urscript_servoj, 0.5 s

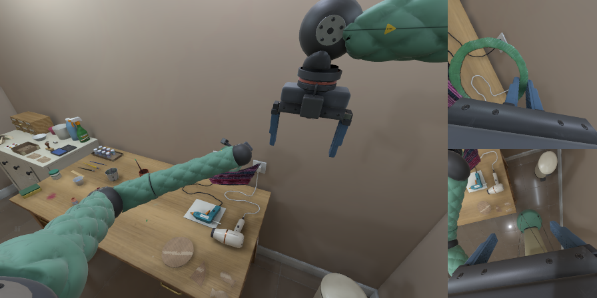R joints 118 29 -92 121 -63 88 -89, 543 26 703, 0 0 -100, 0 -100 0, 110. L joints 48 42 -54 105 5 -78 -70, 921 284 391, 82 28 -50, 56 -60 57, 15. Torso joints 886. Camera 148 38 917, 78 33 -53, 39 -92 0
servoj([2.0652, 0.5141, -1.6009, 2.1132, -1.0994, 1.5355, -1.5572]) # right
rq_move(0) # right
servoj([0.8351, 0.7286, -0.9381, 1.8289, 0.0934, -1.3664, -1.2130]) # left
rq_move(221) # left
set_torso([0.886])

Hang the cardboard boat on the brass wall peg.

servoj([2.0658, 0.5123, -1.6005, 2.1134, -1.0990, 1.5351, -1.5552]) # right
servoj([0.9184, 0.5601, -0.9922, 1.7750, -0.0959, -1.3849, -1.1975]) # left
rq_move(255) # left
